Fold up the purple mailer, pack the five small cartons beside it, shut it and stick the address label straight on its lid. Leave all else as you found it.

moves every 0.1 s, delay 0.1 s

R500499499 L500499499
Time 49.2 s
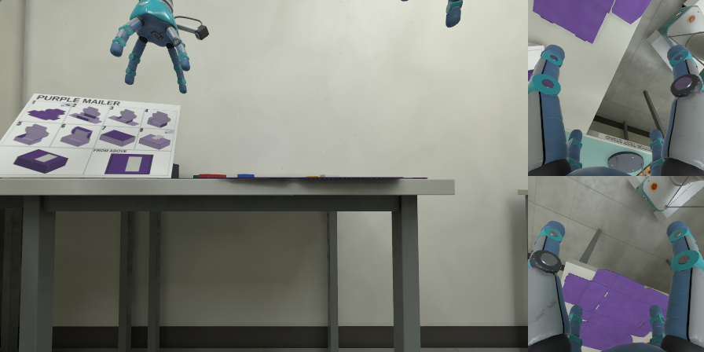C499 R560441304499600500407499536126t500427623i572500623m500572623r428500623e590415244 L446448349499600500593500464126t500573623i573500623m500427623r427500623e400428304 E521498

R499497499 L500497499
R499494498e504501504 L499494498e500496499
R499489498e507501507 L499489498e499492498
R500486498501500500500e507497507 L499486498e499488498
R500483498e504493506 L500483498501500500500e500484497
R499479498e502490506 L500479498e501481497
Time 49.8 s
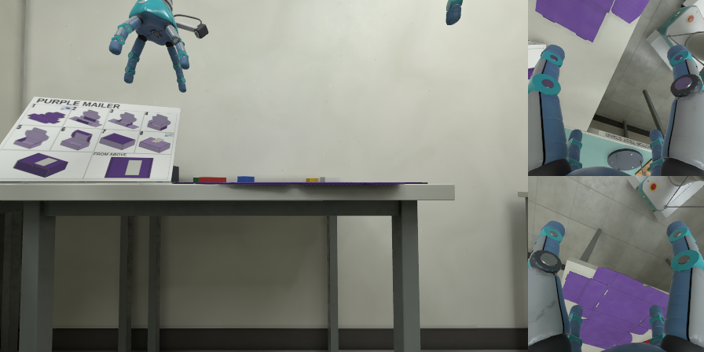C499 R560441304499600501407499537126t500427623i572500623m500572623r428500623e592418246 L446447348499600499593500464126t500573623i573500623m500427623r427500623e400428304 E521498

R499476499e500488506 L499475499e502479498
R499474499e498486505 L499473499e503478498
R500474499e496485504 L500473499e504478498
R500476499e497484502 L500476499e503479498
R499477499e497482500 L499478499e502479498
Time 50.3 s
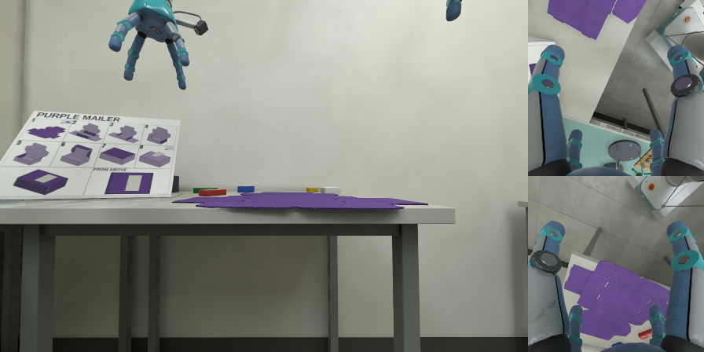C499 R560439304499600501407499537126t500427623i572500623m500572623r428500623e591422249 L446446348500600500593500463126t500573623i573500623m500427623r427500623e402427303 E521498

R499478499e496480498 L500478499e501479498
R500477499e496479497 L500477499e502479498
R500478499e496479497 L500477499e502479498
R500479500e497480498 L499479500e501480498
R499478499e496480498 L499479499e501480498
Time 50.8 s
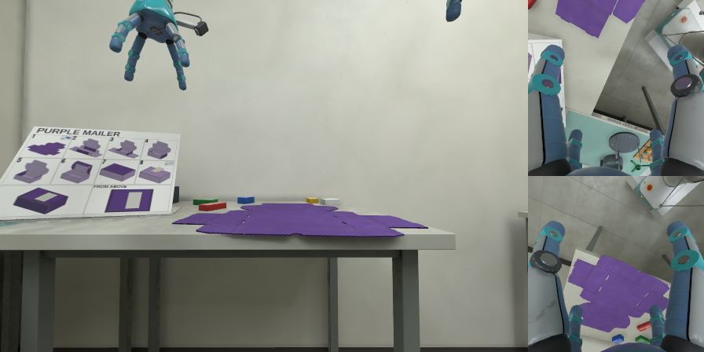C499 R560440304499600501407499537126t500427623i572500623m500572623r428500623e589423248 L446446348500600500593501464126t500573623i573500623m500427623r427500623e403428302 E521498

R499478499e496479498 L500478499e501480499
R500477499e496479498 L500477499e502479498
R500478500e497479498 L500477499e502479498
R500479499e498480499 L500479499e501480499
R500478499e497479498 L500478500e501479499
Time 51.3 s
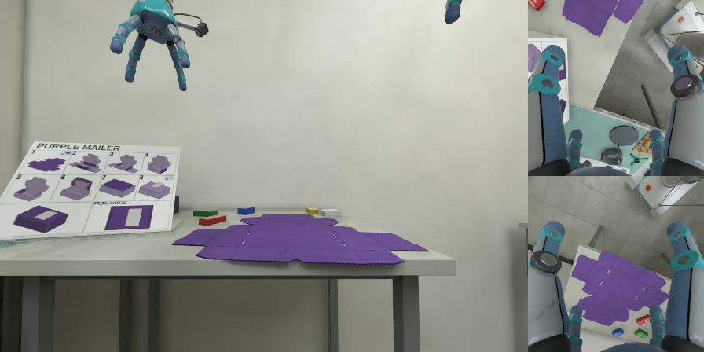C499 R560440304499600501407499537126t500427623i572500623m500572623r428500623e587423248 L446446349500600500593501464126t500573623i573500623m500427623r427500623e404428301 E521498

R500478499e497479499 L500478500e501479499
R499476499e496478498 L500477499e501478498
R499478499e497479499 L499478499e501479499
R500478499e497479499 L499478499e501480499
R500479500e498481499 L500479499e501480499
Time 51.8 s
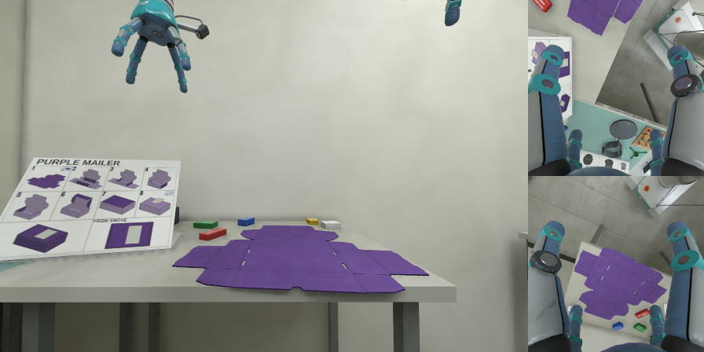C499 R560441304499600501407499537126t500427623i572500623m500572623r428500623e585424247 L446447349499600500593501463126t500573623i573500623m500427623r427500623e405429301 E521498

R500478500e497479499 L500478499e502479499
R500479499e498480499 L500479499e501480500
R500479499e498480499 L500479499e501480500
R500479499e498481500 L500479500e501480499
R500479500e498481500 L500479500e501480499
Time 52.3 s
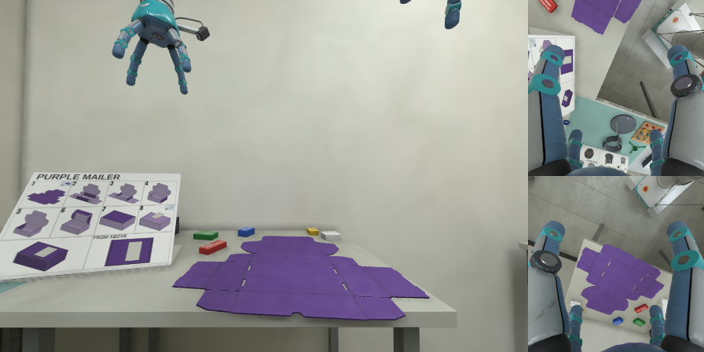C499 R560442305499600501407499537126t500427623i572500623m500572623r428500623e584425247 L446448349499600500593501464126t500573623i573500623m500427623r427500623e406429300 E521498

R499479499e498480500 L499479499e501480500
R499478499e497479499 L499478499e501480500
R500479499e498480500 L500479499e501480500
R500480499e499481500 L500480499e501480500
R500480500e498481500 L500480500499500500500e501480500
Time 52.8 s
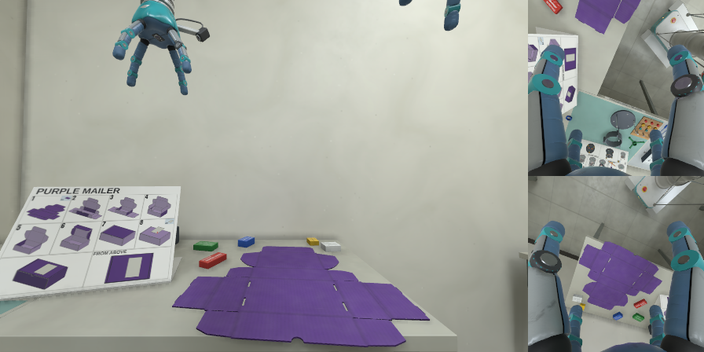C499 R560442305499600501407499537126t500427623i572500623m500572623r428500623e583425246 L446448350500600500593500463126t500573623i573500623m500427623r427500623e406430300 E521498

R500480500e499481500 L500480500e501481500
R499482499e501481500 L500482499e499481500
R500486499e504482499 L500485499e496483499
R500489499500500500500e502487499 L499489499e497488500
R500493499e500494500 L499493499e499494500
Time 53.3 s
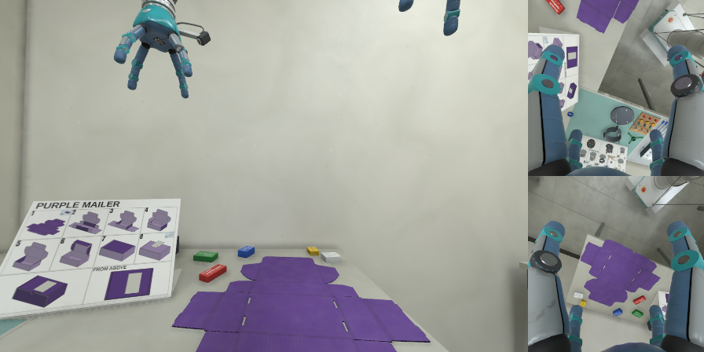C499 R560444306499600501407499536126t500427623i572500623m500572623r428500623e583426246 L447450350500600499593500463126t500573623i573500623m500427623r427500623e406430300 E521498

Re499499501 Le500499500
hold
R499497499500500500500
hold
R499498499 L500498499
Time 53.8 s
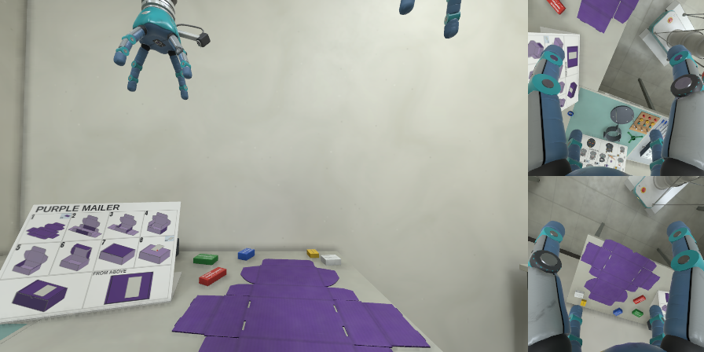C499 R561444306499600501407499537126t500427623i572500623m500572623r428500623e583426246 L446451350500600499593500464126t500573623i573500623m500427623r427500623e406431300 E521498

E499505
E493526
E484558
E476591
E470612
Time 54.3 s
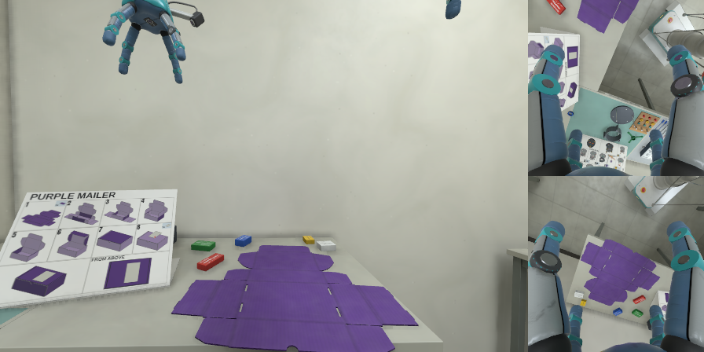C504 R558442307499600501406499534126t500427623i572500623m500572623r428500623e582424248 L443449348500600499594500466126t500573623i573500623m500427623r427500623e405429297 E519504

E469617
E473601
E482569
hold
hold
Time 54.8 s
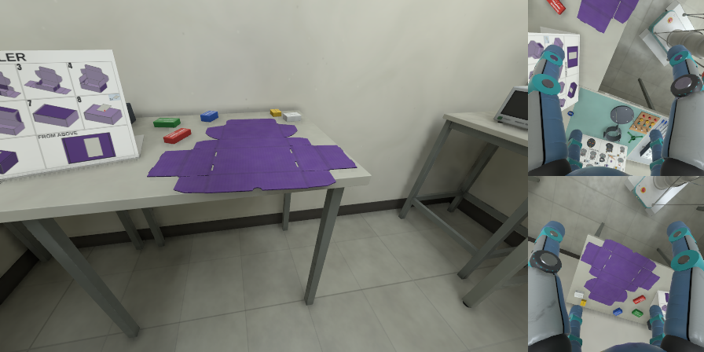C536 R546430315499600500402499520126t500427623i572500623m500572623r428500623e579412260 L426436339500600499598500480126t500573623i573500623m500427623r427500623e396416283 E511535

hold
hold
hold
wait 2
B504500504
B515500513
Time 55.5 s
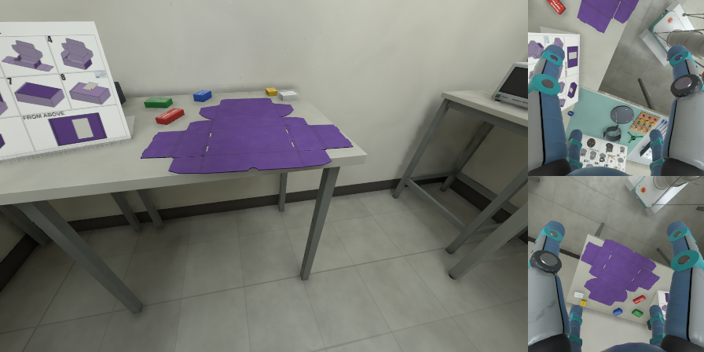C539 R545429316499600500402499519126t500427623i572500623m500572623r428500623e578411262 L425435339500600499598500481126t500573623i573500623m500427623r427500623e395415282 E510538

B528501526
L499501504 B539501539
L498501503 B549502547
R499499501 B558504554
R499499501 B562505554
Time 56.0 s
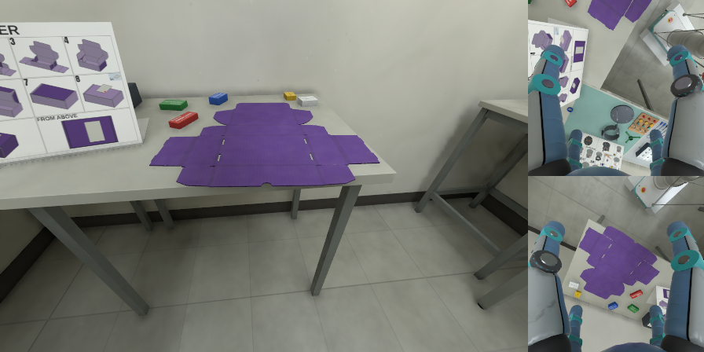C539 R545429316499600501402499519126t500427623i572500623m500572623r428500623e578411262 L425435338500600499598500481126t500573623i573500623m500427623r427500623e395415282 E510538

B564507551
L499500501 B561508546
B557508534
B549510520
L501498498 B538511511
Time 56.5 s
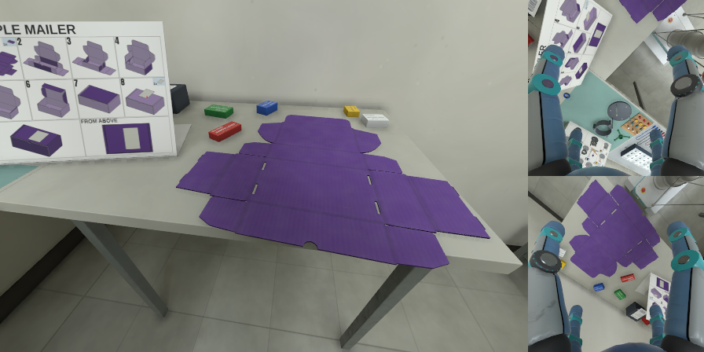C539 R545429316499600500402499519126t500427623i572500623m500572623r428500623e578411262 L425436338500600499598500481126t500573623i573500623m500427623r427500623e394415282 E510538

R501498496 L501498498 B526511500
B513512488
hold
hold
L499498498
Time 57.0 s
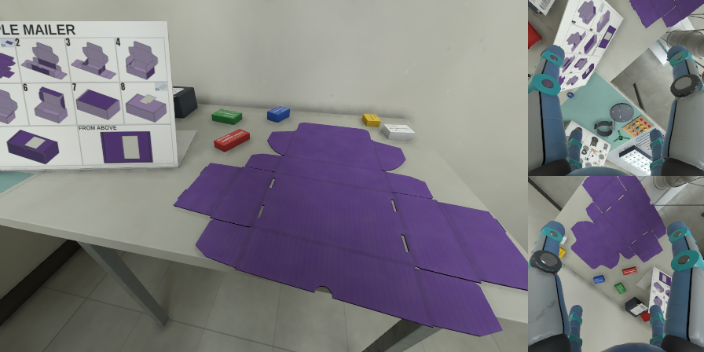C539 R545429316499600500402499519126t500427623i572500623m500572623r428500623e578411261 L425435339500600499598500481126t500573623i573500623m500427623r427500623e395415282 E510538

hold
hold
hold
hold
hold
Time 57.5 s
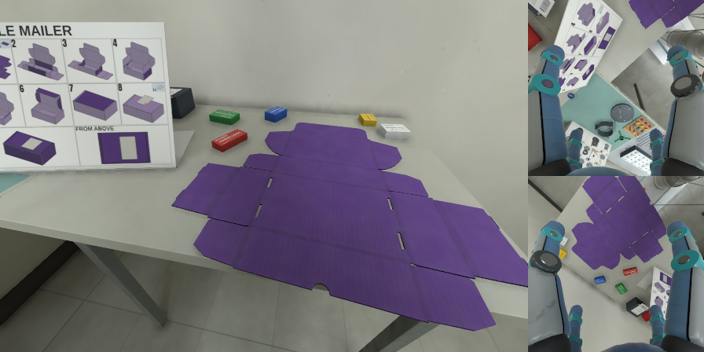C539 R545429316499600500402499519126t500427623i572500623m500572623r428500623e578411262 L425435339500600499598500481126t500573623i573500623m500427623r427500623e395415282 E510538

hold
B500500500 E499500
E486500
E463500
E441500
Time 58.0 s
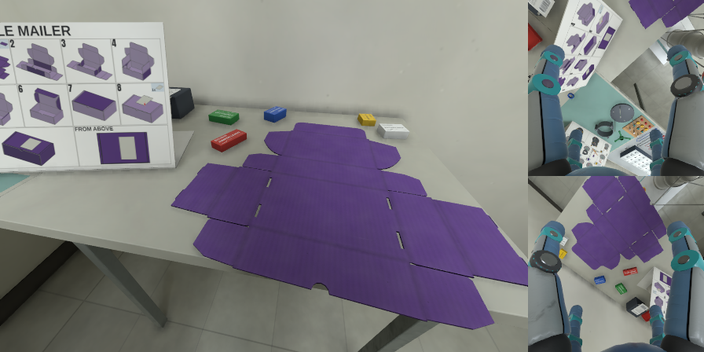C539 R544429316499600500402499518126t500427623i572500623m500572623r428500623e578411263 L424435338500600499598500482126t500573623i573500623m500427623r427500623e394415281 E510538

E436500
E453500
hold
hold
hold
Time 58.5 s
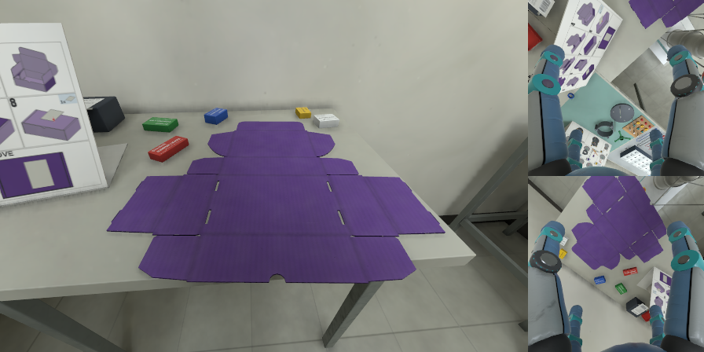C539 R520429325499600500400499491126t500427623i572500623m500572623r428500623e566411282 L398435315500600499600500509126t500573623i573500623m500427623r427500623e384415252 E495538

hold
hold
hold
hold
Li503500499r497500499
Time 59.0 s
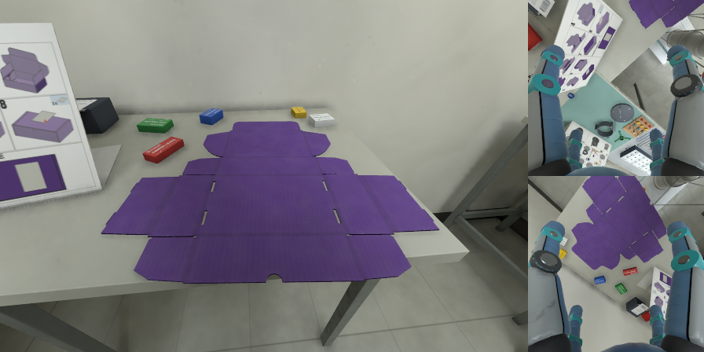C539 R519429326499600500400499490126t500427623i572500623m500572623r428500623e566411283 L397435314500600499600500510126t500573623i573500623m500427623r427500623e384415251 E494538

Li511500495r489500495
Li514500492r486500492
Li518500489r482500489
Li513500490r487500490
Li510500492r490500492
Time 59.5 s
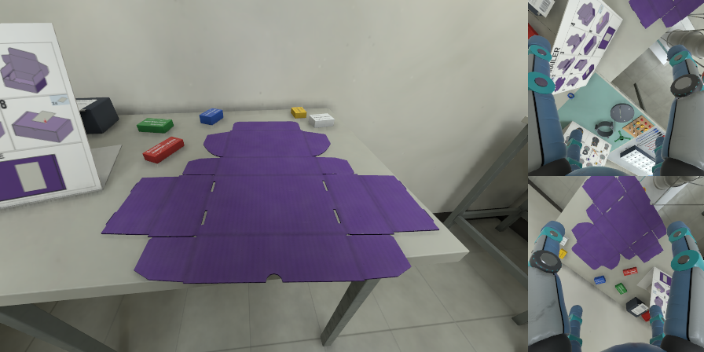C539 R519429326499600500400499490126t500427623i572500623m500572623r428500623e566411283 L397435314500600499600500510126t500573623i586500616m500427623r414500616e384415251 E494538

hold
hold
hold
Ri504500498r496500498
Ri511500494r489500494
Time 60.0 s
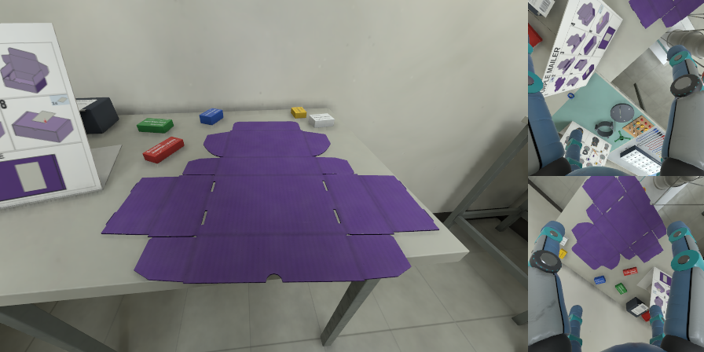C539 R519429326499600500400499490126t500427623i572500623m500572623r428500623e566411283 L397435314500600499600500510126t500573623i596500609m500427623r404500609e384415251 E494538

Ri517500490r483500490
Ri515500491r485500491
Ri515500490r485500490
hold
hold
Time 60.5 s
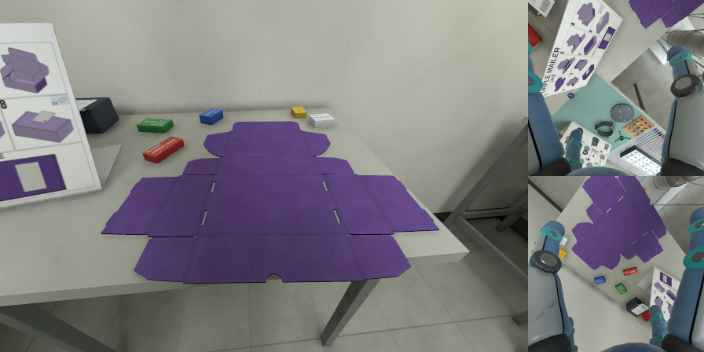C539 R519429326499600500400499490126t500427623i591500613m500572623r409500613e566411283 L397435314500600499600500510126t500573623i596500608m500427623r404500608e384415251 E494538

hold
R503509501t500503500m500497500 L506507502500492500500t500497500m500504500e500499499
R505520502500499500500t500512500m500489500 L512516504500485500500t500488500m500512500e501498498
R507526503m500488500 L515520506499482500500t500488500m500512500e501499500
R506525504500499501500t500510499m500489499 L514520506499481500500t500490500m500511500e501501502
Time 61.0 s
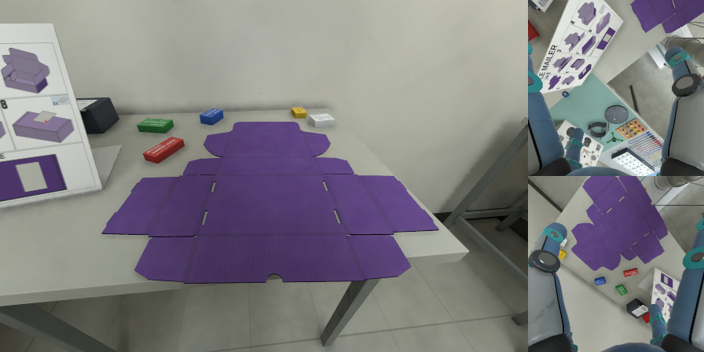C539 R520433326499600500401499490123t500432624i596500608m500568624r404500608e569412284 L399439315500600499598500520122t500568624i596500608m500433624r404500608e384415251 E494538

R505524503500499501500t500507500m500490500 L513520506500481500500t500493500m500511500
R506524503t500506500m500489500 L513520505500481500500t500495500m500511500
R506524503500499501500t500505500m500488500 L514520505499481500500t500495500m500511500
R506524503t500506500m500489500 L514520506499482499500t500494499m500511499
R506525503500499500500t500507500m500489496 L513520506500482499500t500493500m500511496
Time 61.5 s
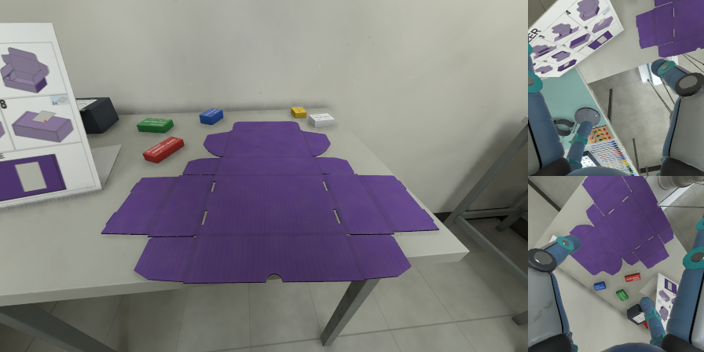C539 R523447329498600500401498488091t500445623i596500608m500550623r404500608e578417288 L407450318500600497585501553091t500555624i596500608m500450623r404500608e385416253 E494538

R505525503500499500500t500508500m500488492e511508504 L513520506500481500500t500492500m500512492
R505524503500499501500t500508500m500487489e511508503 L513519505500481500500t500492500m500513489
R506524503t500508497m500489491e511509504 L514519505499482500500t500492497m500511491
R507524503500499500500t500508495m500496495e510511504 L514520506499482500500t500492495m500504495
R506524503500499500500t500510491m500497498e509510504 L514520506500481500500t500490492m500503498
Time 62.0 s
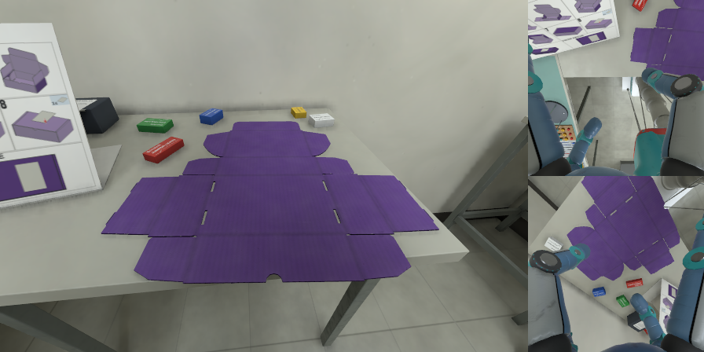C539 R526462331497600500401497487061t500457623i596500608m500531613r404500608e585422290 L414462322501600496562502579060t500543623i596500608m500469613r404500608e387417256 E494538

R505524503500499501500t500512491e509511504 L513520505500481500500t500488491m500502500
R505524503500499501500t500509496m500495498e509511504 L514520505500482500500t500491496i500500501m500505499r500500501
R507524503t500505501i498500502m500487495r502500502e508511504 L513520506499482500500t500495500i498500502m500512495r502500502
R506524503500499500500t500496502i499500500m500500501r501500500e507511504 L513520506499481500500t500504502i500500501m500500501r500500501
R505525503t500499497m500503502e507511504 L514519506500481499500t500501497m500497501
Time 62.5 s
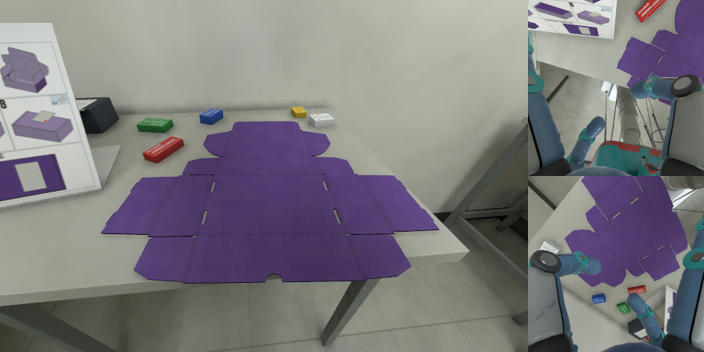C539 R529475333496600500401496485040t500471614i596500609m500524609r404500609e589428292 L421474325502600496531503595039t500529614i596500609m500476610r404500609e390418261 E494538

R505524503500499501500t500501496i501500499r499500499e507511504 L514519505500482499500t500499496i501500499r499500499
R506524503t500502498m500498499 L513520505500482500500t500497497i499500500m500503498r501500500
R507524503500499500500t500506498i501500500m500489495r499500500 L513520506500482500500t500494497i498500502m500511494r502500502
R506524503500499500500t500499500i503500497m500500499r497500497 L514519506500481500500t500501500i502500498m500501500r498500498
R505524503500499501500t500500499m500505502 L514519505499481500500t500501500m500495502e513502510
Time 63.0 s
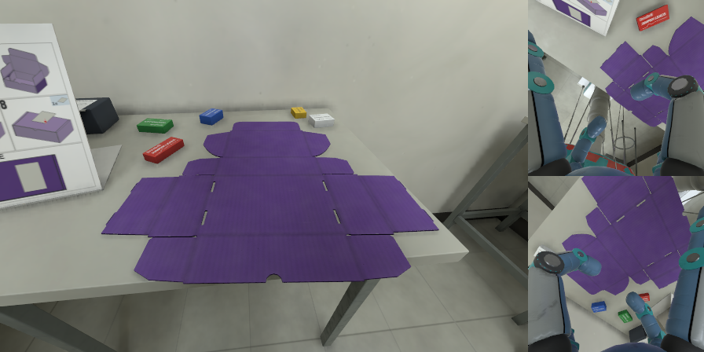C539 R532489335496600499401496483038t500472612i594500611m500523610r406500611e593434294 L428485329504600496497504600036t500527611i593500611m500478609r407500611e395420266 E494538

R505524503t500499500m500507503 L514520505499481500500t500501501m500492504e514503510
R506524503500499500500i501500499r499500499 L513519506500482500500m500495502e512505510
R506525503500499500500 L513520505500482500500e511506510
R505524503500499501500 L513520505500482500500e512506511
R506524503500499501500 L514520505499481500500e513506511
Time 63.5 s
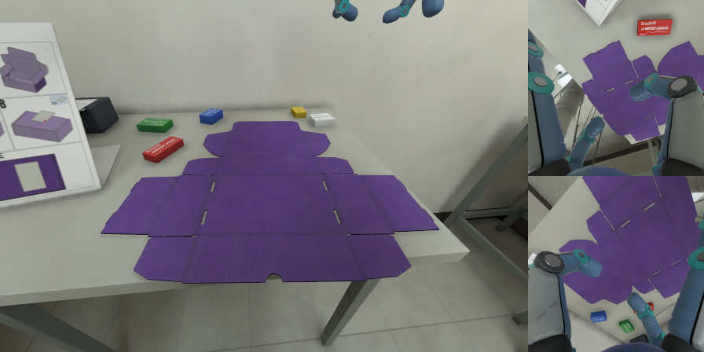C539 R535503338495600499402495482042t500472611i596500608m500527611r404500608e595441296 L436496332505600496463505593041t500527611i593500611m500473611r407500611e401422272 E494538

R506524503 L514519506499481499500e514507511
R505524503500499500500 L514520506500482500500e514508511
R505525503500499501500 L513520505500482500500e513508510
R505524503 L514519505500482500500
R506524503500499501500 L513520506500481500500
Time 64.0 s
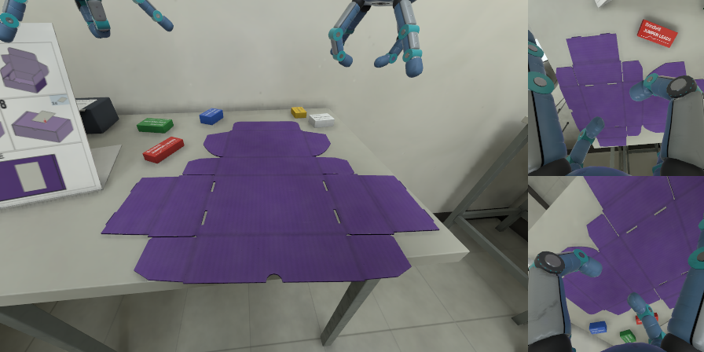C539 R538517340494600498402494480042t500472611i596500608m500527611r404500608e597448298 L443508335506600497434506574041t500527611i593500611m500472611r407500611e409426278 E494538

R505524502 L514520506500481500500e511514511
R505524502 L513520506499482500500e509517511
R505525502500499501500e500511502 L513520505499482499500e511515510
R506525502 L513520505500482499500e513513509
R505524501500500501500 L514521505500481500500
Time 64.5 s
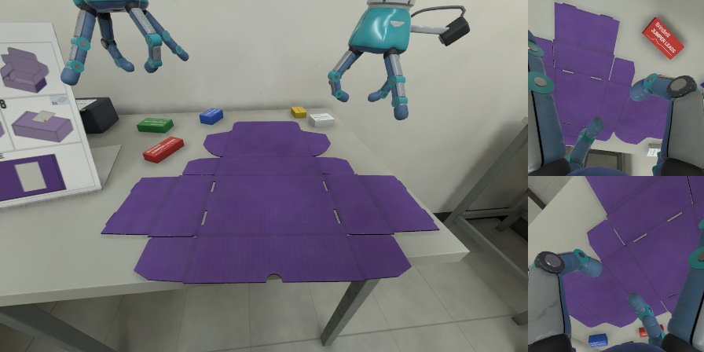C539 R541531342493600498403493479042t500472611i596500608m500527611r404500608e597455299 L450520339507600498412507547041t500527611i593500611m500472611r407500611e415433283 E494538

R504525500500500502500 L514523506499481500500
R504524501 L512526506499482499500
R505525501500500502500 L511531505500482499500e507526510
R504525500500500502500 L508538504500484498500
R504524499500500502500 L505545504500487497500
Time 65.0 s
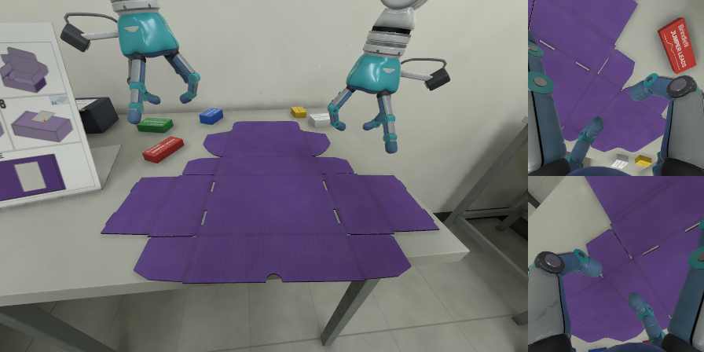C539 R543545343490599498403490478042t500472611i596500608m500527611r404500608e598463300 L457534342508600499401508514041t500527611i593500611m500472611r407500611e422443288 E494538

R504524499500500502500 L499550502500492496500
R504523499499500502500 L495548500500498496500
R502514499 L494530499500500497500
R500503499500500501500 L498509499
L500498499
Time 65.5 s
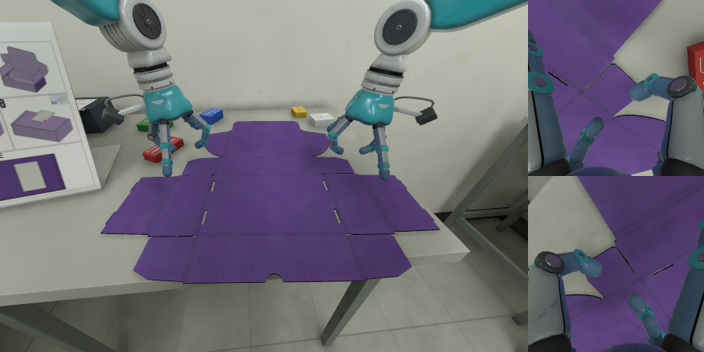C539 R545557342487599496403486478042t500472611i596500608m500527611r404500608e598472300 L457558343514599499401514502041t500527611i593500611m500472611r407500611e422461292 E494538

R501498499
hold
hold
L500497499
R500497499
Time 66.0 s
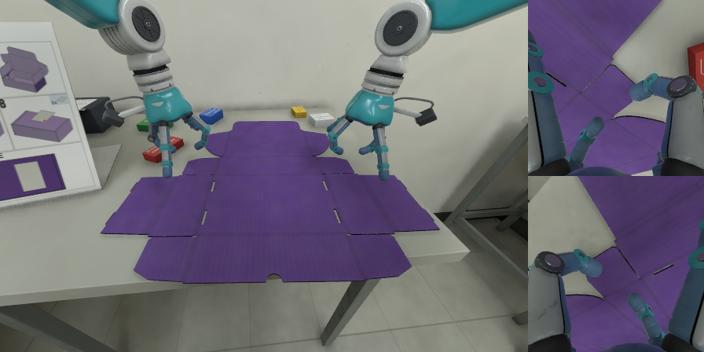C539 R545557343486599497403486478042t500472611i596500608m500527611r404500608e599472300 L457558344514599499401514502041t500527611i593500611m500472611r407500611e422461292 E494538

R500497499 L500497499
hold
hold
hold
R501507500e497503501 L500509499
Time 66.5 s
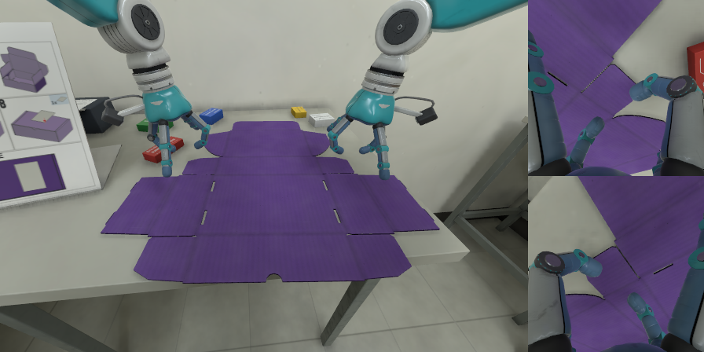C539 R545557343486599497403486478042t500472611i596500608m500527611r404500608e599472300 L457557343514599499401514502041t500527611i593500611m500472611r407500611e422461292 E494538

R503515502e494507502 L500520499
R503520502e495512501 L500525498
R502518502 L499521499
R502511500 L499513499
L500503499
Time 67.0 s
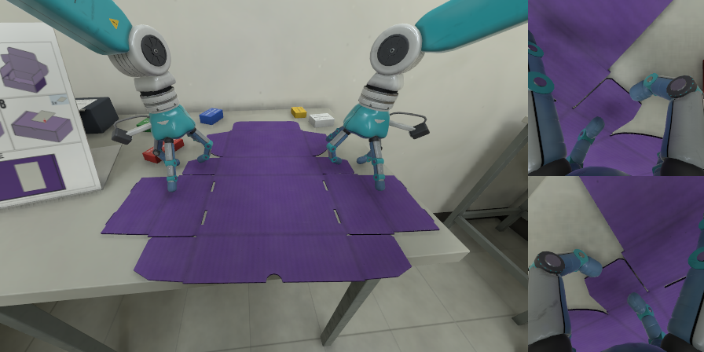C539 R546565344486599496403486478042t500472611i596500608m500527611r404500608e597476300 L457567343514599499401514502041t500527611i593500611m500472611r407500611e423469292 E494538

L500499499
hold
hold
hold
R500500499 L500500499
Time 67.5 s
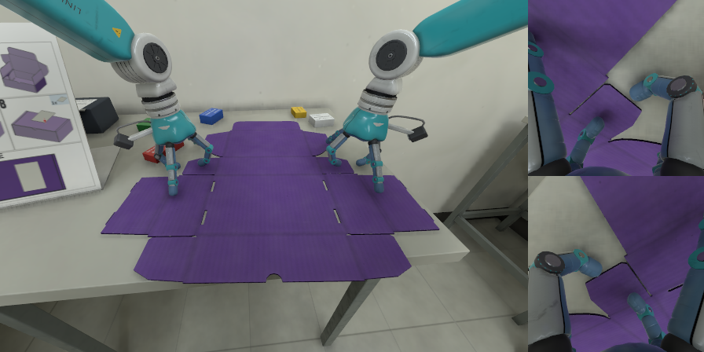C539 R546566344486599497403486478042t500472611i596500608m500527611r404500608e596477300 L457568343514599499401514502041t500527611i593500611m500472611r407500611e424470292 E494538

R501503499 L500503499
R500505499 L500505499
R499505499 L501505499
R498504500 L502505499t500501501
R498504500 L503504499
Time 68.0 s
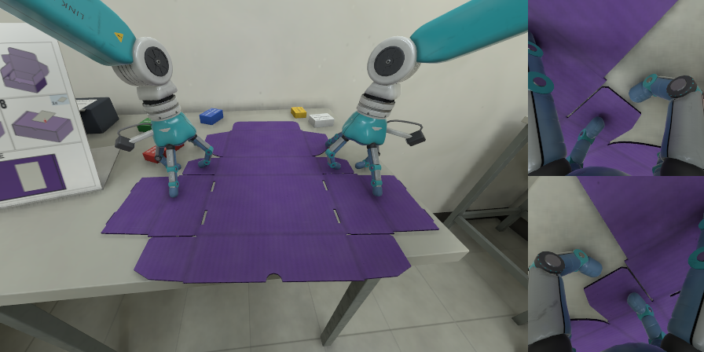C539 R546568344486599497403486478041t500473611i596500608m500527611r404500608e596478301 L456569344514599500401514502040t500526610i594500611m500472611r407500611e424472292 E494538

R496503499 L505503498t500502502i503500497
R494502499 L507503498
R492501499t500498503 L508503498t500502503i503500497
R492501499 L509502498t500502503
R493502499t500498503 L508502498i503500496r497500497
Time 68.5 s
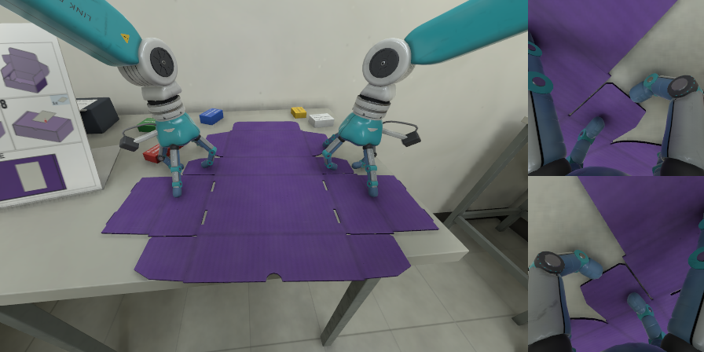C539 R544568344487599497403486478041t500473610i596500608m500527611r404500608e594479301 L458569344513599500401513502041t500527610i595500610m500472611r407500611e426472292 E494538

R493502499 L507503498t500502503i503500497
R493502499500499501500 L507503498i502500498
R495502499t500501502 Lt500499502
Lt500497502
Rt500504502 L504503498i502500498
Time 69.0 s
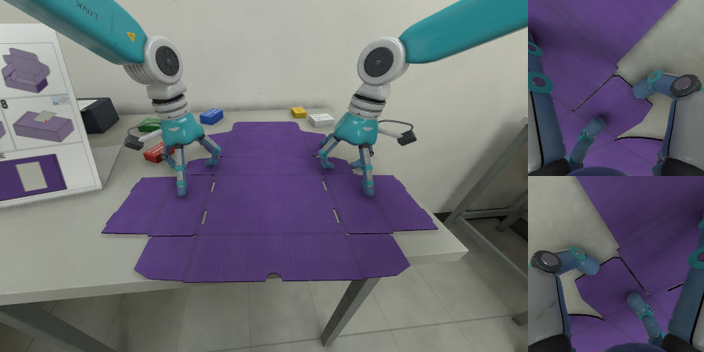C538 R542568344488599497403487478045t500469611i596500608m500527611r404500608e593479302 L460569344513599500401513502046t500531612i594500610m500472611r407500611e427472293 E494538

Lt500495501
Rt500505502
Rt500505501 Lt500494500i502500498
R495502499 L505503498
R495500499499499503500t500505500 L506502498499501498500t500493500
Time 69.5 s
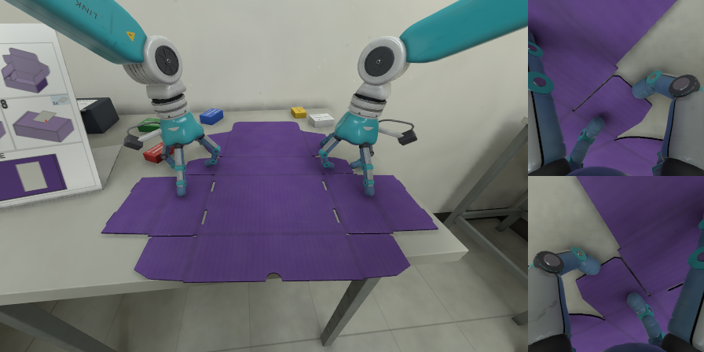C538 R543568344488599498403488479044t500470612i596500608m500527611r404500608e593478302 L460569344513599500401513502045t500531612i594500611m500472611r407500611e427472293 E494538

R494499498t500506500 L505501496499501497500i502500498
R492500497t500507499 L503501493t500492499
R489500495 L500501488i502500498
R485500492t500508498 L496501483t500492498i502500498
R482500490t500509497 L494501481
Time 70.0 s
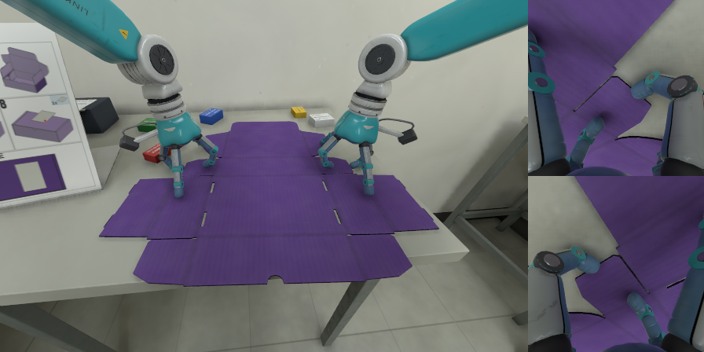C539 R542567344487599497403486479045t500469614i596500608m500527611r404500608e593478301 L459568342514599500401514502043t500529613i593500612m500472611r407500611e425469292 E494538

R482500489t500510496 L494501481i502500498
R483500490 L495501482t500492497i504500496
R485500493t500511495 L498501486
R491499495t500511495 L498500491
R499497496t500511494 L495498495t500492497
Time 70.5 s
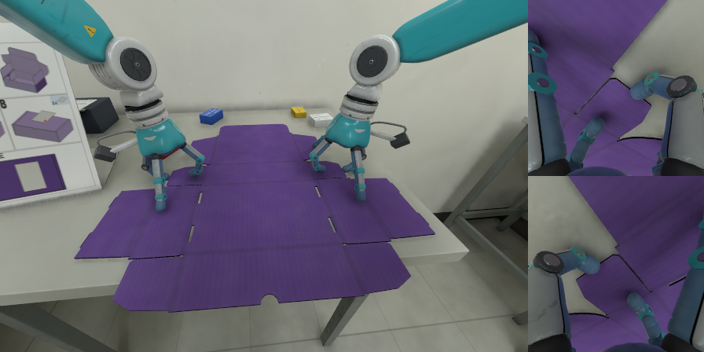C539 R536567340487599497403486479045t500469613i596500608m500527611r404500608e591478302 L454569334514599499401514502043t500529612i592500612m500472611r407500611e419463292 E494538

R508490495t500511494 L490492493
R515481491 L486481488t500494497e479482494
R524479482t500501499 L480479478t500500499e473477491
R530486471t500494503e534480485 L475486466t500505501e469479488
R534494463t500493504e537484481 L472494458t500506502e464485485
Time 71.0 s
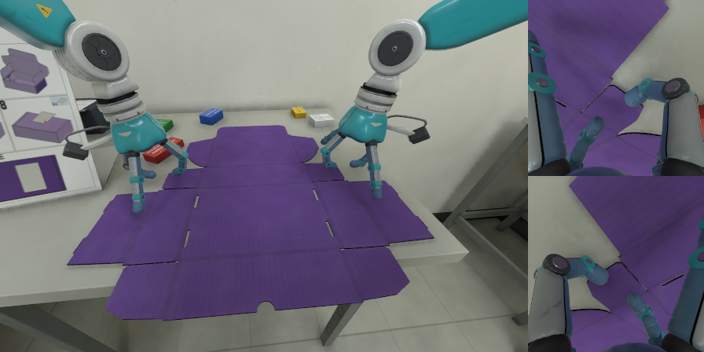C539 R542562336485599497404485478034t500480607i596500608m500527611r404500608e600473299 L447563328515599499401515502035t500521609i592500612m500472611r407500611e410456289 E494538

R535494461t500494503e537486478 L472494457e461488482
R533498462e533490477 L474499457e464494482
R529504464e527494479 L477505460t500501500e470500484
R520507473 L484507471e478504488
R509503487 L492503486e489503494
